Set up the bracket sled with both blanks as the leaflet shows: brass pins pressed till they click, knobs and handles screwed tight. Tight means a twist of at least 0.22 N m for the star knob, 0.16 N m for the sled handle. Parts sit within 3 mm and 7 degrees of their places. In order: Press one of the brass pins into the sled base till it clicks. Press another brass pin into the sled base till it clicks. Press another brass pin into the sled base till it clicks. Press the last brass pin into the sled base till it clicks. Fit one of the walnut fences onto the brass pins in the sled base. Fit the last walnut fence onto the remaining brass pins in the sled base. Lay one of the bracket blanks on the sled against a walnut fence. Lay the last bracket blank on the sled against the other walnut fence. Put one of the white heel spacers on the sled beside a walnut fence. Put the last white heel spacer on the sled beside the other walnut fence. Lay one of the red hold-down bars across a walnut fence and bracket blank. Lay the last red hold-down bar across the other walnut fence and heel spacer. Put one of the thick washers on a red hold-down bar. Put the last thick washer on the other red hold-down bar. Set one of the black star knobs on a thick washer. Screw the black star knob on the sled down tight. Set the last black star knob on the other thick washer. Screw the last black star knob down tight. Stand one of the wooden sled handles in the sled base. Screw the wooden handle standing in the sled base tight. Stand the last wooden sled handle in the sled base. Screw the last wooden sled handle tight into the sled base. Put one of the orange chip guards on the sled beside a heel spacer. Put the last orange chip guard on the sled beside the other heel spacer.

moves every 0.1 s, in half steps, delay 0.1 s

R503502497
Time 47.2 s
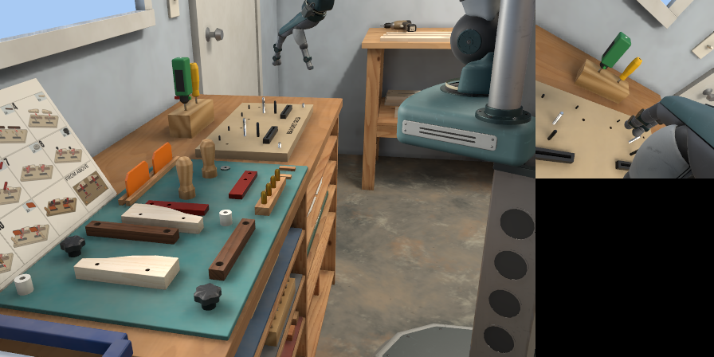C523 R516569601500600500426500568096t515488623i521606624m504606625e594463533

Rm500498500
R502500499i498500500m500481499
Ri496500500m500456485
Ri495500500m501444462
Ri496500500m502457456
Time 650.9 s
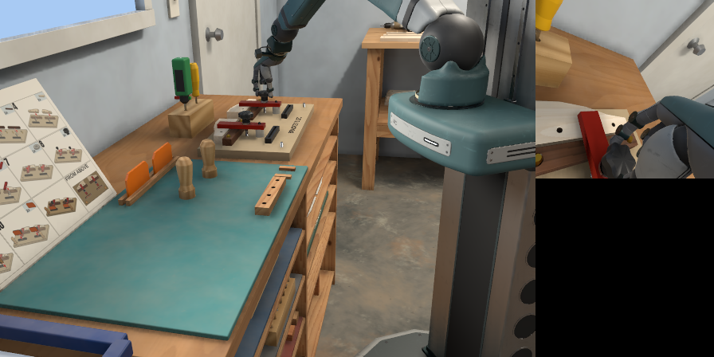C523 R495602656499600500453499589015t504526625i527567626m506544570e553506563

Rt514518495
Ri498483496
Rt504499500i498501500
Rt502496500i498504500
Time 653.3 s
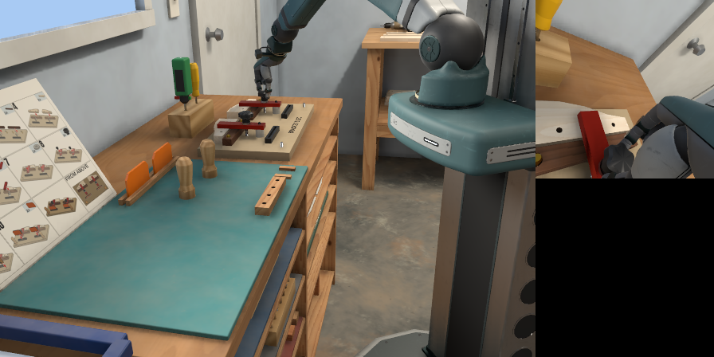C523 R495602656499600500453499589019t515523625i515571626m506544570e553506563

Rt497497499i503503499
Rt488499500i511500500
Rt481505500i518495500
Rt480509499i518491500
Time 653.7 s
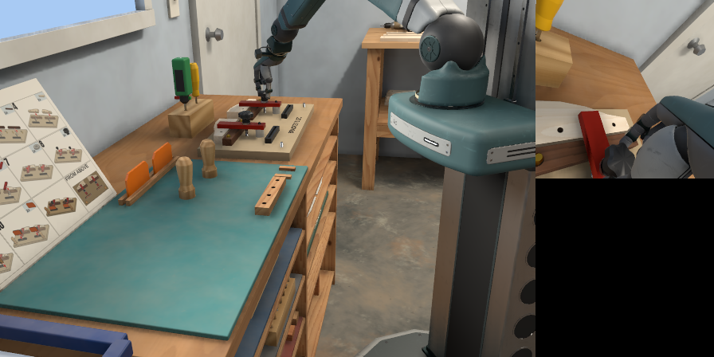C523 R495602655499600500453499589025t513520624i518575626m506544570e553506563

Rt489511499i511490499
Rt501513500i501487499
Rt511516500i493484497
Rt513516499i490484496
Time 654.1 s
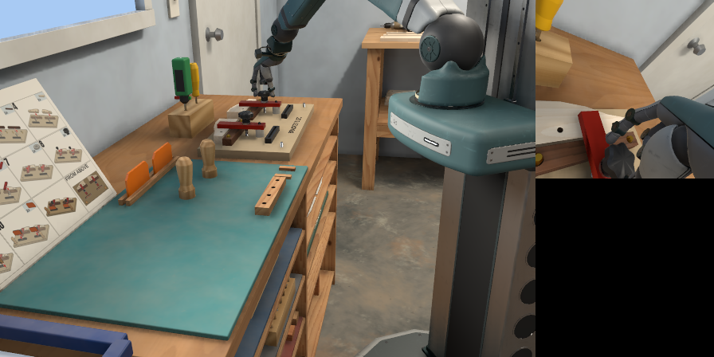C523 R495602655499600500453499589010t495530624i535564625m506544570e553506563

Rt515511500i492488496
Rt515510499i491489496
Rt516511498i491489495
Rt516512497i490489495
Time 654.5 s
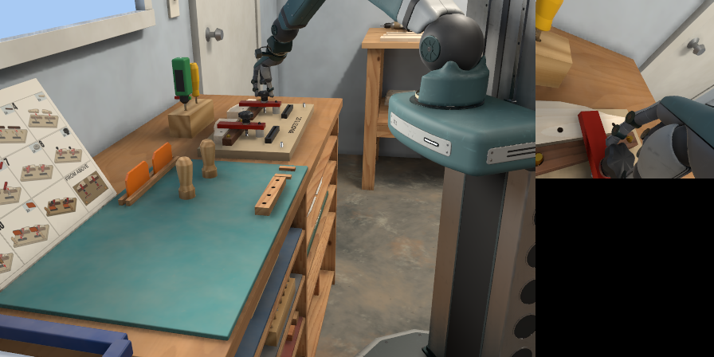C523 R495602655499600500454499589009t499529625i532563626m506544570e553506563

Rt516514496i490488495
Rt516515495i491487495
Rt515517495i492485495
Ri494483495
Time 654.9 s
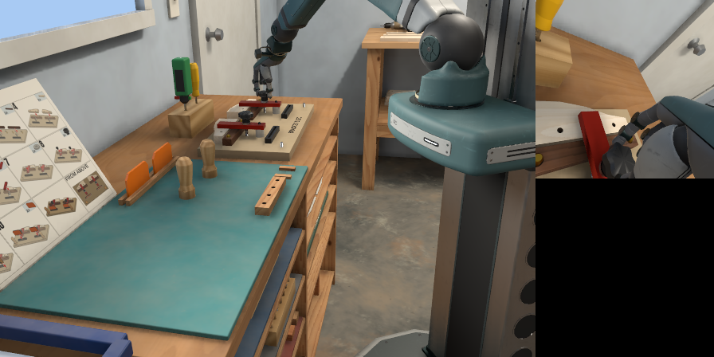C523 R495602655499600500453499588017t508524625i523569626m506544570e552506563

Rt510519495
Rt503498499i497502500
Rt501495499i499504500
Rt498495499i501504500
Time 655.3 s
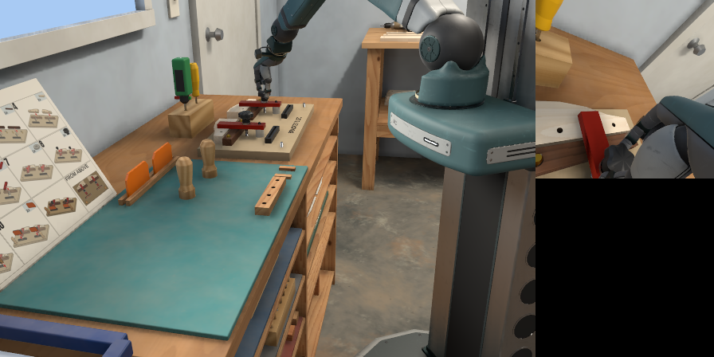C523 R495602656499600500453499588020t518523625i514571626m506544570e553506563

R513500503t491498500i508502500
Rt483503500i516497500
Rt479509500i519492500
Rt484511500i513490500
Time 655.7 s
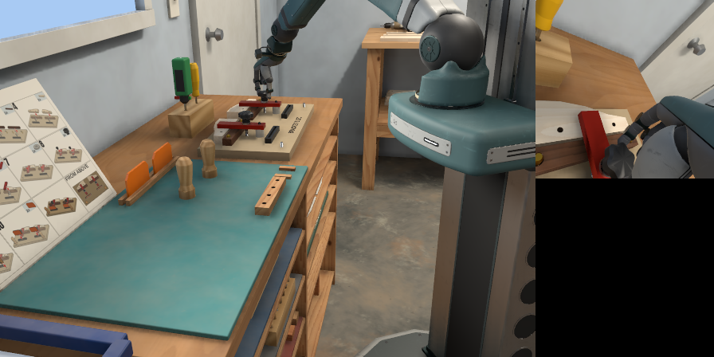C523 R495602655499600500453499589025t510520624i522574626m506544570e553506563

Rt495512500i504489499
Rt507515499i495486497
Rt513517499i491483496
Rt515511500i492487497
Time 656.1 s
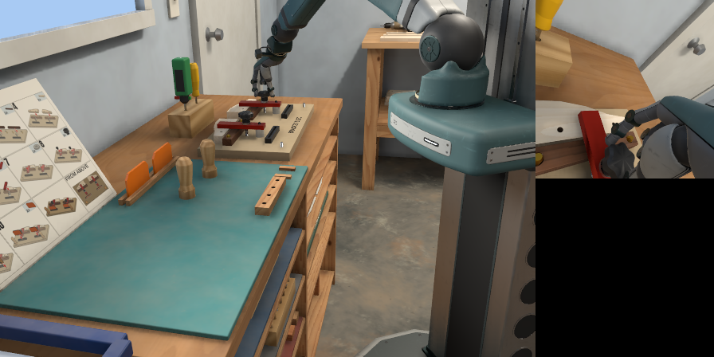C523 R495602655499600500453499589009t495530624i534564626m506544570e553506563

hold
Rt515510500i492488496
Rt514511498i492488495
Rt514512498i491488495
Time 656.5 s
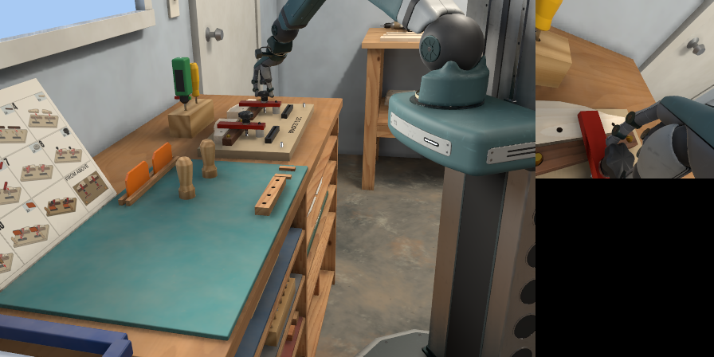C523 R495602655499600500454499589009t499529625i532563626m506544570e553506563

Rt514513497
Rt514514497i492487495
Rt513515497i493487495
Rt513515497
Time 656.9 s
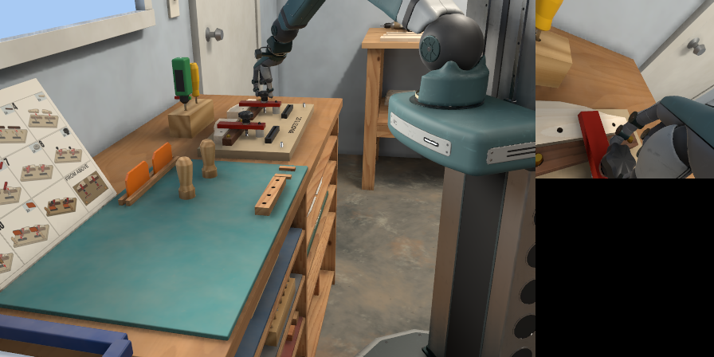C523 R495602656499600500453499589015t503526625i527566626m506544570e552506563

Rt501500499i499502499
Rt498497499i502503500
Rt497497499i503504500
Rt495499500i504501500
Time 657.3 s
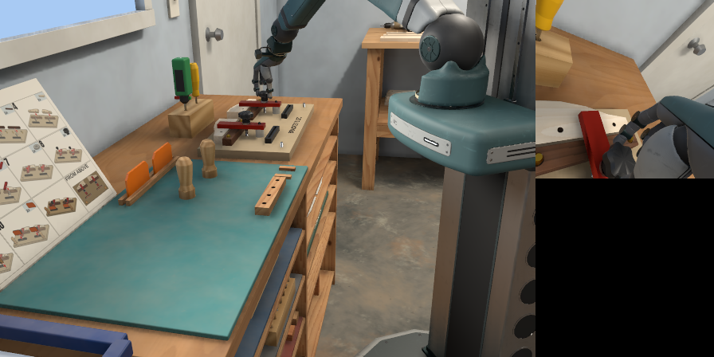C523 R495602655499600500453499588019t506523625i524571626m506544570e552506563

Rt493502500i507498500
Rt491506500i509495500
Rt491507499i507494500
Rt497508500i502493500
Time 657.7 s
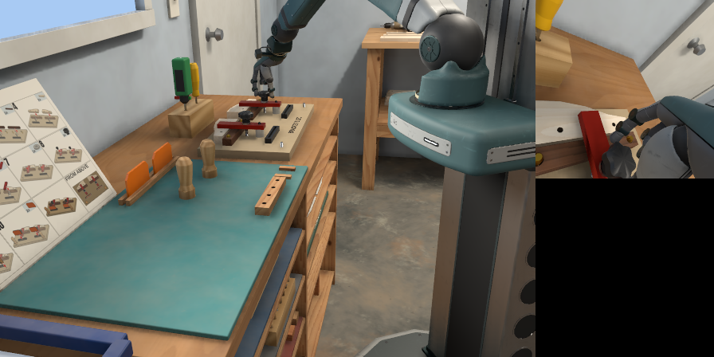C523 R495602655499600500453499589019t498524624i532570626m506544570e553506563

Rt506512500i496488498
Rt513516500i491484496
Rt516511500i491487496
hold
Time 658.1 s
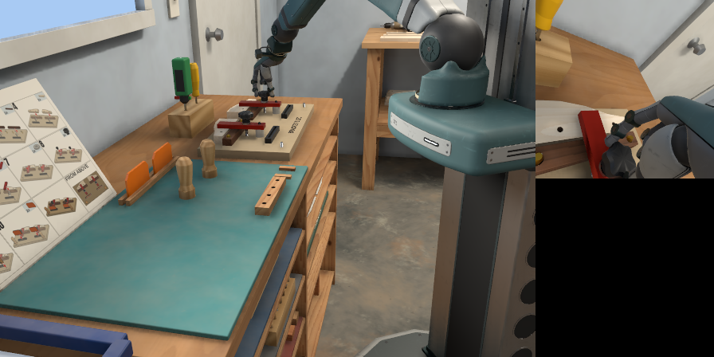C523 R495602655499600500454499589007t496531624i534562625m506544570e553506563

hold
Ri494488496
Ri494488496
Rt512512499
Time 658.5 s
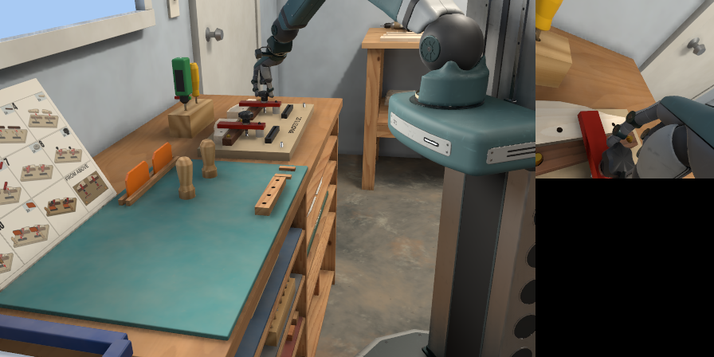C523 R495602656499600500453499589010t499529625i531563626m506544570e553506563

hold
Ri493488496
hold
Rt509517497i493485495
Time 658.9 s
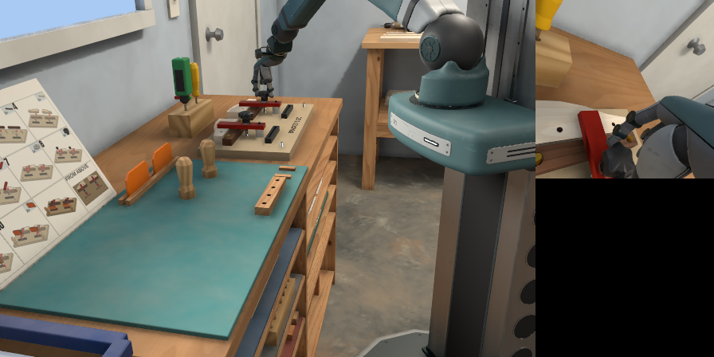C523 R495602656499600500453499588011t500528625i531564626m506544570e553506563

Rt505512499i497490497
Rt498503499i502499499
Rt495499500i504503500
Rt499497500i501505500
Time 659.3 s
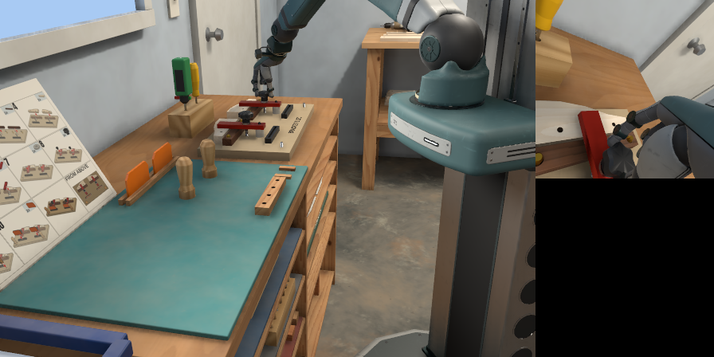C523 R495602655499600500454499589011t499528625i531564626m506544570e553506563

Rt506494500i495508500
Rt514492500i487508500
Rt516493499i484506500
Rt498501500i501499500
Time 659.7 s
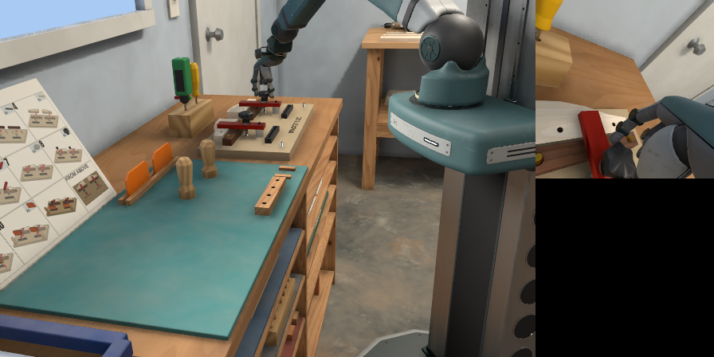C523 R495602655499600500453499589020t503523625i528572626m506544570e553506563

Rt503499500i498500500m500499503
Rt505498500i496501500m500499504
hold
Rt505501499
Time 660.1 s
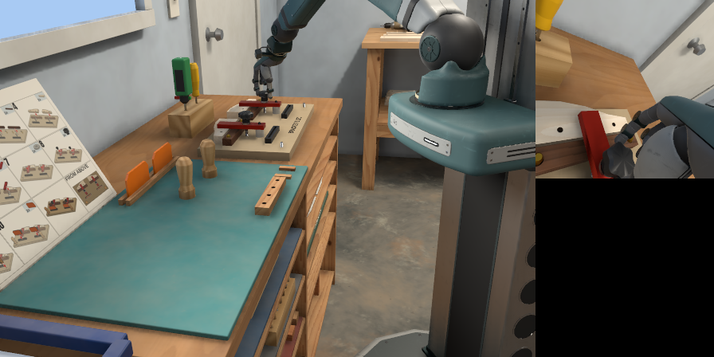C523 R495602655499600500453499589023t510521625i521574626m506543572e553506563

Rt502507499i498495499
Rt501506500i499494500
hold
Ri500496499
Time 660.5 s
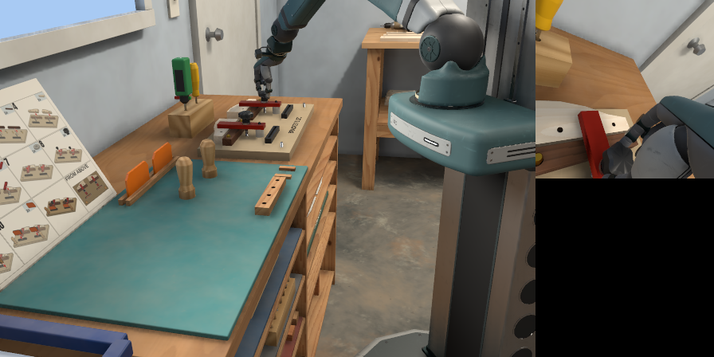C523 R495602655499600500453499589020t515523625i515573626m506543574e553506563

Rt501508498i501491498m500500498
Rt501514496i502485496m500500497
Rt501515496i502484496m500500497
Rt501516496i502483496m500500497
Rm500500497
Rm500500497
Rm500500497
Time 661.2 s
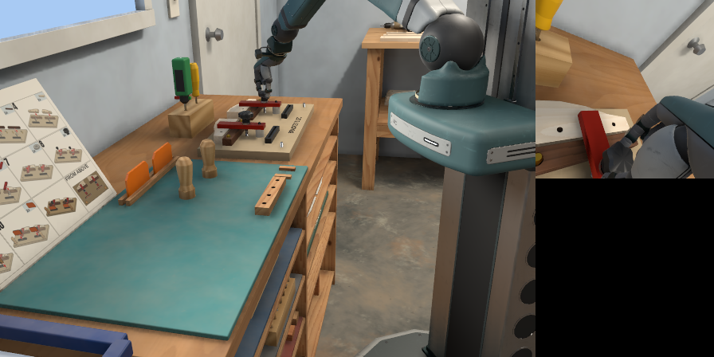C523 R495602655499600500454499589018t516524624i516572625m506543570e553506564

hold
Rm500500497
hold
Rt500515496m500500497
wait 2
Rm500501499
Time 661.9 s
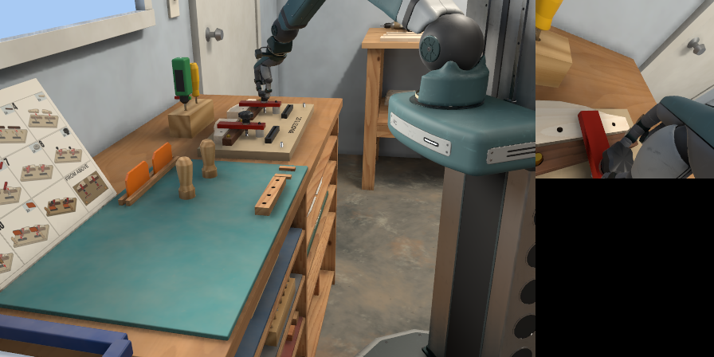C523 R495602655499600500454499589018t515524624i516572625m506543564e553506564

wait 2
Rt501514497i501486497m500500501
Rt500500499i500500499m500499502
Rt500495500i501505500m500499503
Rt494496500i506504500m500500503
Rt486500500i513500500m500500503
Rt481506500i517494500
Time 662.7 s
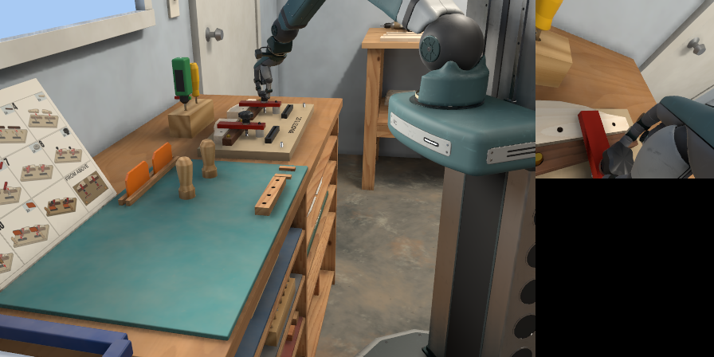C523 R495602655499600500454499589023t514521624i517575625m506543566e553506563

Rt483510500i515491500m500500502
Rt493511500i507490500
Rt505514500i498486498
Rt512517499i491483496m500500501
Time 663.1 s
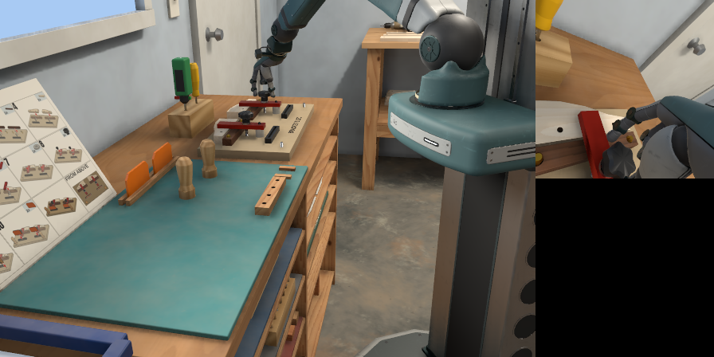C523 R495602655499600500453499589012t494528624i535568625m506544568e553506563

Rt516512500i492487497
Ri492489497m500500501
Rt516510499i492490496
Rt516512497i491489495
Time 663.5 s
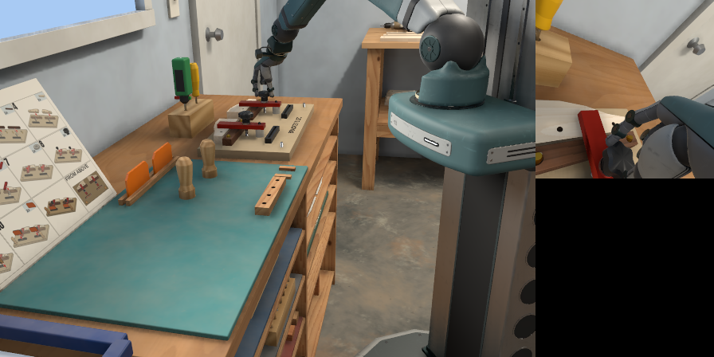C523 R495602655499600500454499589008t498531625i533563625m506544569e553506563

Rt516513496i490489495
Rt516514495i490488495
Rt516515495i490487495m500500501
Rt515517495i492486496
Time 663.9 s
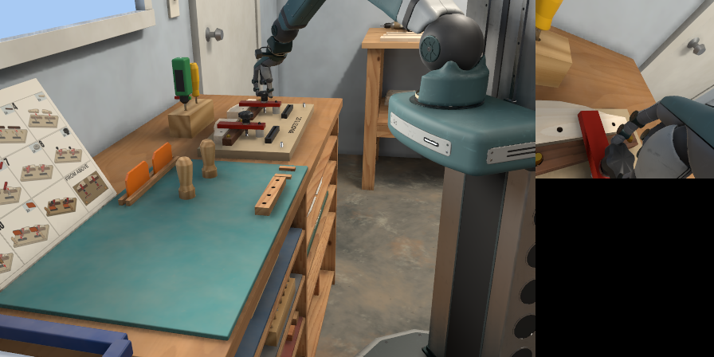C523 R495602656499600500454499589014t504527625i527567625m506544570e553506563

Rt513518495
Rt506500499i496501500
Rt504498499i498503500
Rt502496500i498505500
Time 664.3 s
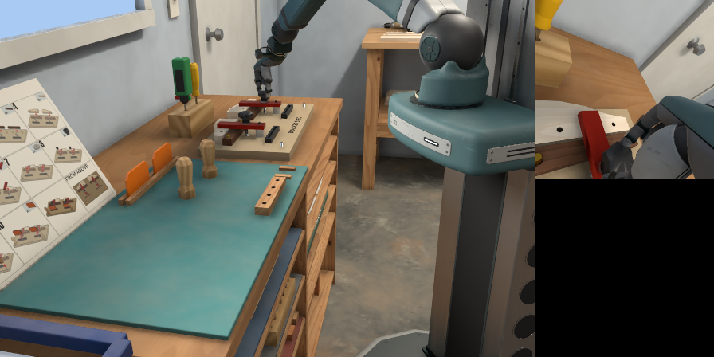C523 R495602656499600500453499589019t516524625i515572625m506544570e553506563

Rt498497500i503504500
Rt489499500i511501500
Rt481504500i518495500
Rt480509500i519491500
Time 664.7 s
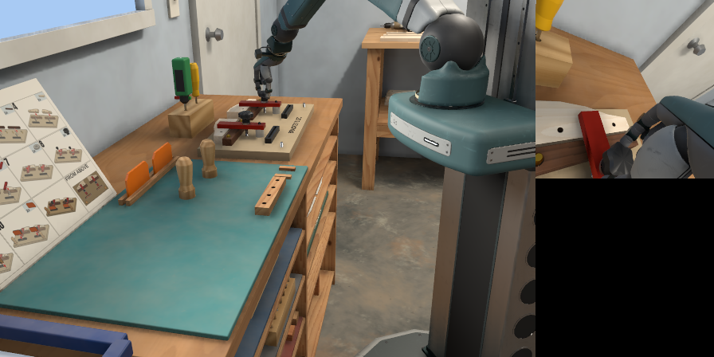C523 R495602655499600500453499589025t514520624i518576625m506544570e552506563

Rt487511500i511490500
Rt499513500i501488499
Rt510516499i493485497
Rt514518498i491484495
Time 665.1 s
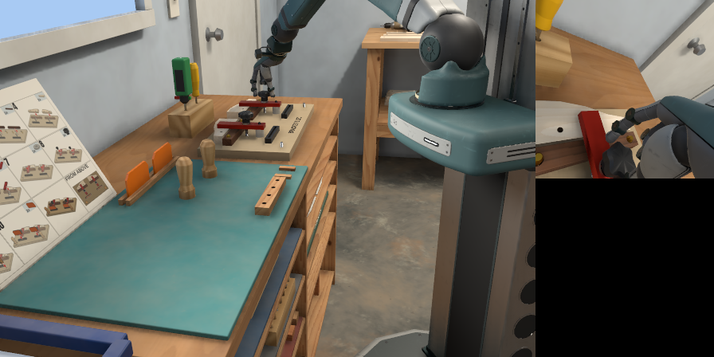C523 R495602655499600500453499589010t495529624i535565626m506544570e553506563

Rt515512499i492489496
Rt515511499i492489496
Rt516511498i491490496
Rt516512497i491489496
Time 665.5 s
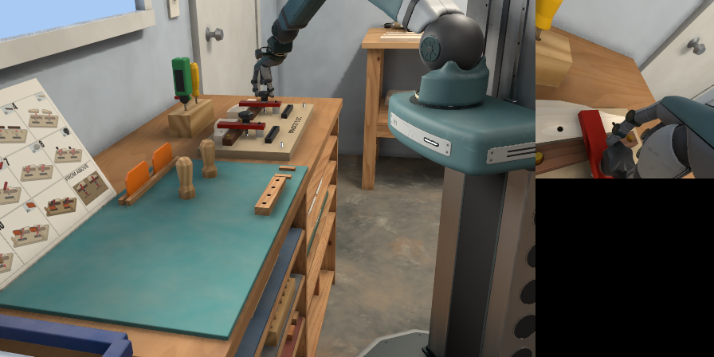C523 R495602655499600500454499589009t499530625i532564625m506544570e553506564

Rt516513496i490489495
Rt516515495i490488495
Rt516517495i492486496
Rt514518495i494485496
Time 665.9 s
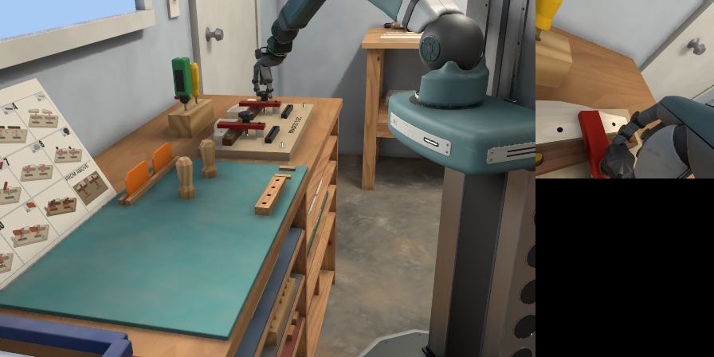C523 R495602656499600500453499589016t507525625i523569625m506544570e552506564

Ri497484496
Rt504499499i496502500
Rt502496499i498505500
Rt500496499i500505500
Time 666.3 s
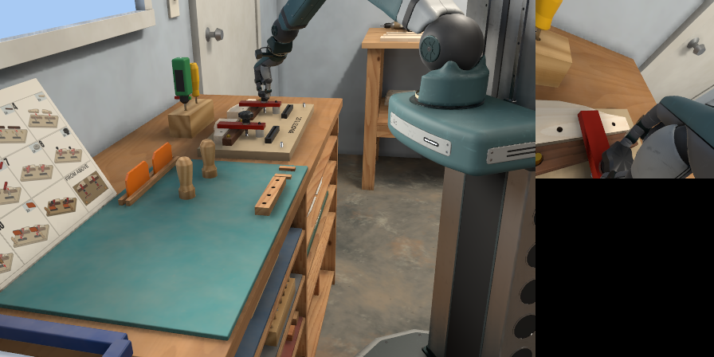C523 R495602656499600500453499589019t516524625i515572625m506544570e553506563

Rt493498500i507503500
Rt484502500i515498500
Rt480508500i520492500
Rt484510500i515490500
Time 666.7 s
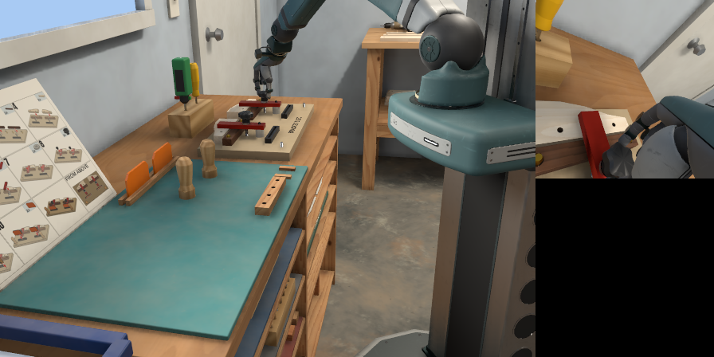C523 R495602655499600500453499589024t510521624i521576626m506544570e553506563

Rt494512500i505489499
Rt506515500i496486498
Rt513517499i491484496
Rt515512500i492488497
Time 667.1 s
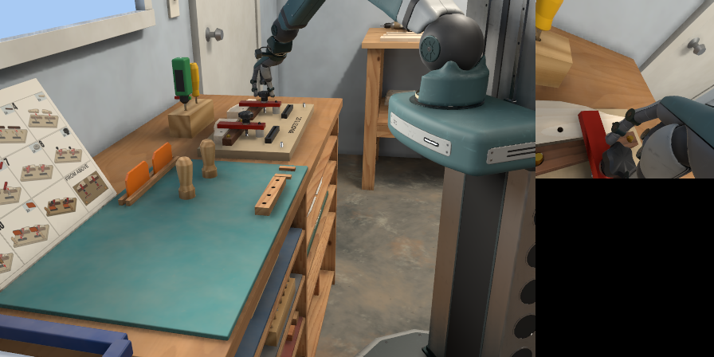C523 R495602655499600500453499589010t495530625i534565625m506544570e553506563

Rt514511499
Rt515511498i492489496
Rt515513497i491489495
Rt516514496i490489495
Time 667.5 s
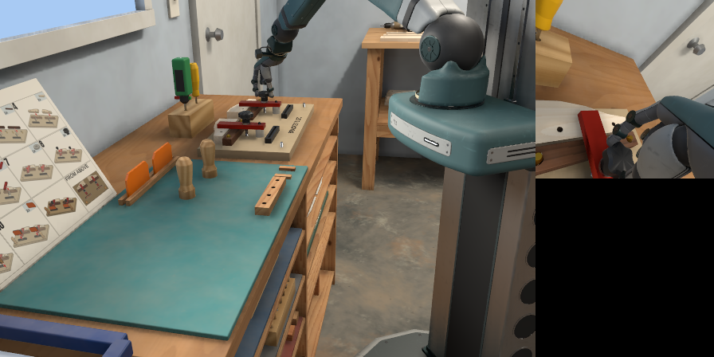C523 R495602655499600500454499589010t500529625i531564626m506544570e553506563

Rt516515495i490488495
Rt516516495i491487496
Rt514518494i493485495
Rt512519495i496484496
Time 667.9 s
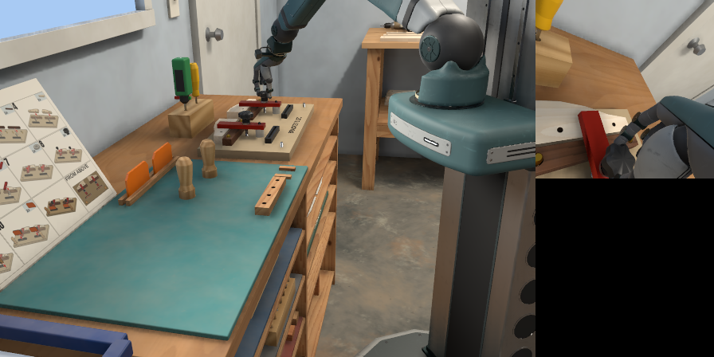C523 R495602656499600500453499589017t509524625i521570625m506544570e552506563

Rt505500499i496502500
Rt502497499i498504500
Rt501496499i499505500
Rt496497500i504503500
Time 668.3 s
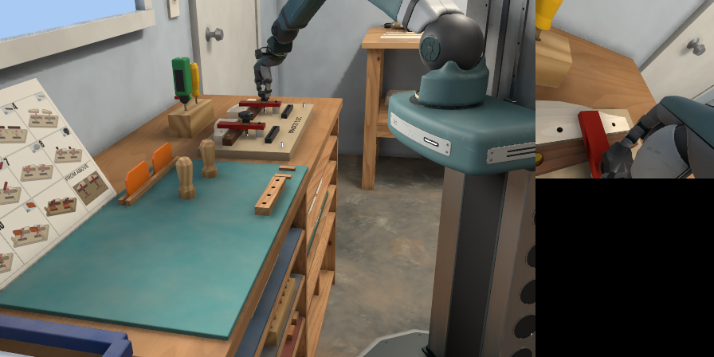C523 R495602655499600500453499588021t517523624i514573626m506544570e552506563

Rt487500500i512500500
Rt481506500i519494500
Rt481510500i518491500
Rt490511500i510490500
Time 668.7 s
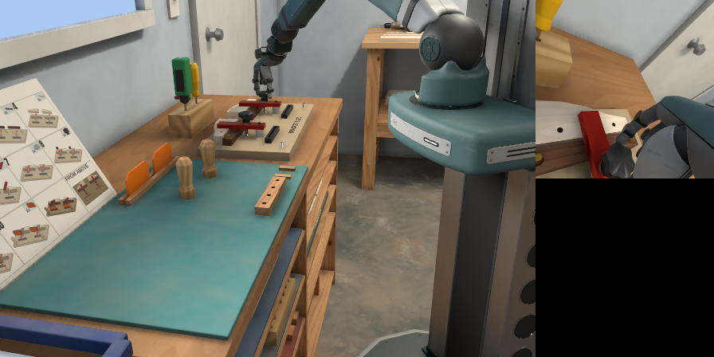C523 R495602655499600500453499589023t506521624i525574626m506544570e553506563

Rt502514500i500488499
Rt511517499i492484496
Rt513517498i490484495
Rt515511499i492489496
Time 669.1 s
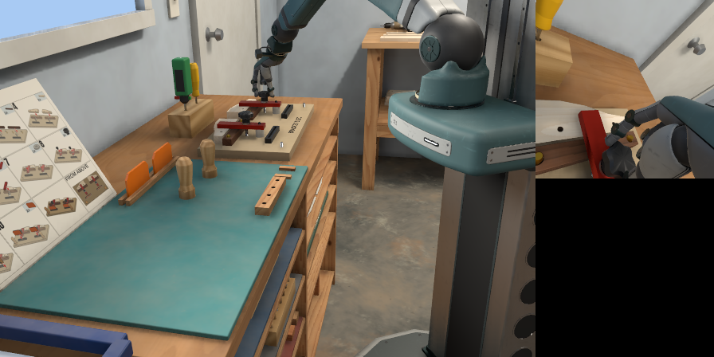C523 R495602655499600500454499589007t497531625i534563625m506544570e553506563

Rt515511499i492489496
Rt516511498i491490496
Rt516513497i490489496
Rt516514495i490489495
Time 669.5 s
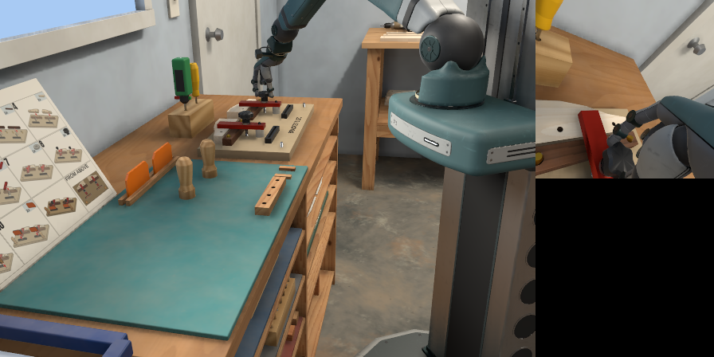C523 R495602655499600500453499589011t500528625i531565625m506544570e553506563

Rt516516495i491487495
Rt515517494i493486495
Rt513519495i494484496
hold
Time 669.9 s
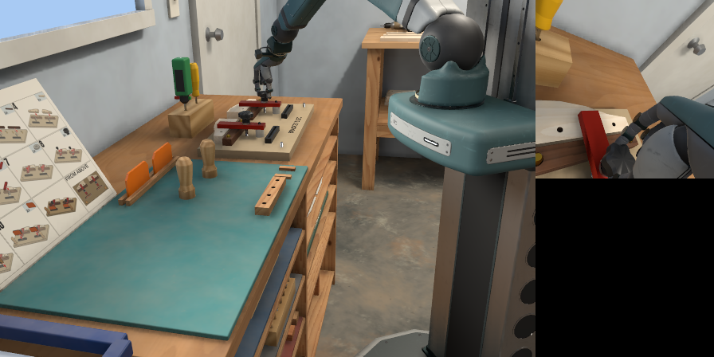C523 R495602656499600500453499589018t511524625i520570625m506544570e553506563

Rt504499499i497503500
Rt501496499i499505500
Rt498496500i502505500
Rt491498500i509502500
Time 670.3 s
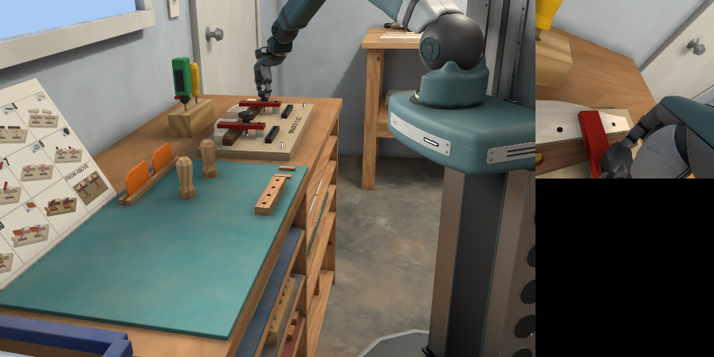C523 R495602655499600500453499588021t517523624i514574626m506544570e553506563

Rt483503500i517497500
Rt479509500i519492500
Rt485510500i513490500
Rt496512500i503488499
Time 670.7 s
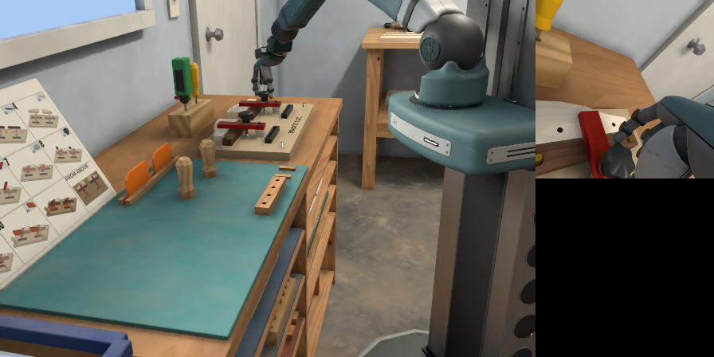C523 R495602655499600500453499589022t506522624i526574626m506544570e553506563

Rt508516499i494485497
Rt514518498i491484495
Rt515512500i492489497
Rt515511499
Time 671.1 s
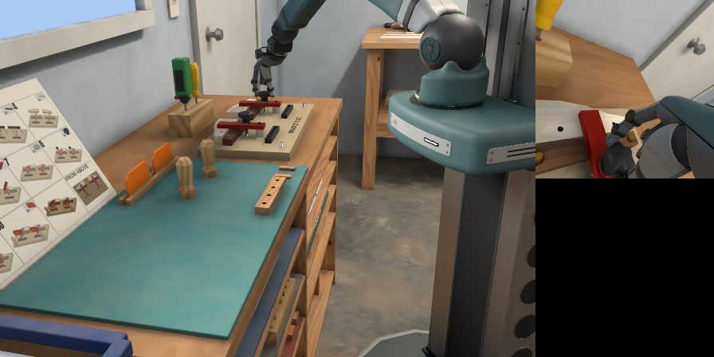C523 R495602655499600500454499589007t497531625i533563625m506544570e553506563

Rt516511498i492490496
Rt516512497i491489495
Rt516514496i490489495
Rt516515495i490488495
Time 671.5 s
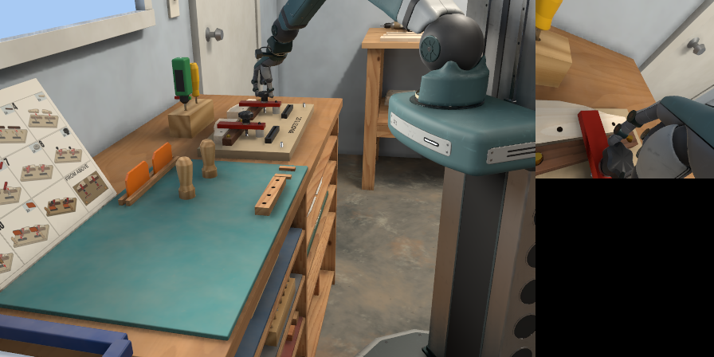C523 R495602656499600500454499589012t502528625i529566625m506544570e553506564

Rt516517495i492486496
Ri493485496
Rt512519494
Rt505500499i496502500
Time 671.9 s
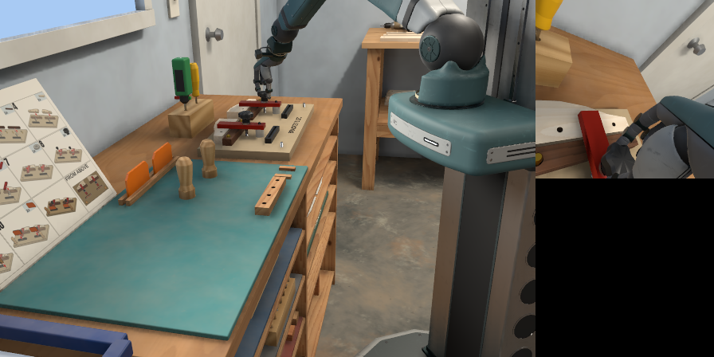C523 R495602656499600500453499589018t512524625i518571626m506544570e553506563

Rt503496499i498505500
Ri500505500
Rt495497500i506503500
Rt486501500i514499500
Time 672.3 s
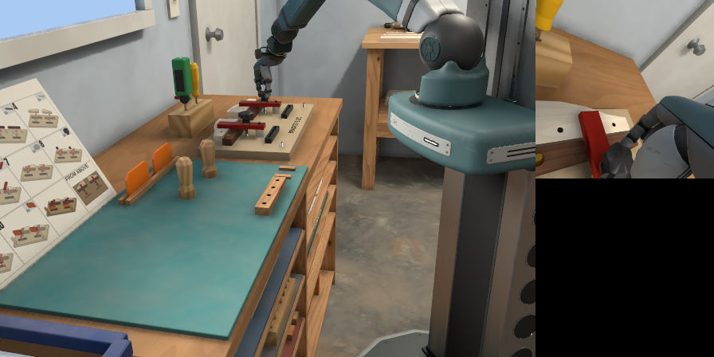C523 R495602655499600500453499588022t517522624i514574626m506544570e552506563

Rt479507500i519493500
Rt481510500i516491500
Rt491512500i507489500
Rt504514500i497487498
